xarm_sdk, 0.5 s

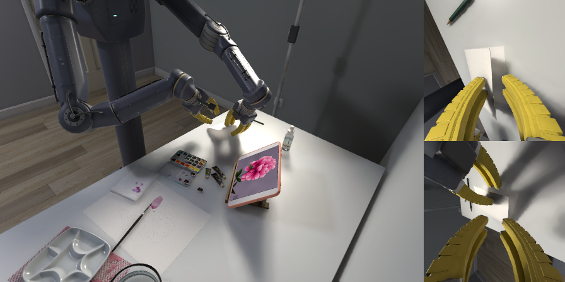R 540 -30 92, 28 59 -76, -26 -71 -65, 27. L 622 20 30, -39 19 -90, 81 -39 -44, 31. Camera 925 -829 637, -34 72 -61, 88 47 6
right.set_servo_cartesian([539.6, -30.0, 92.3, -139.1, -2.3, -22.2])
right.set_gripper_position(208)
left.set_servo_cartesian([622.2, 20.4, 29.8, -154.0, 0.0, 64.4])
left.set_gripper_position(238)

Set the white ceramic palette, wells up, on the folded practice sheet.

right.set_servo_cartesian([531.8, -147.8, 94.5, -149.2, -3.4, -17.5])
right.set_gripper_position(201)
left.set_servo_cartesian([659.0, 27.6, 85.2, -163.7, -0.1, 64.0])
left.set_gripper_position(386)
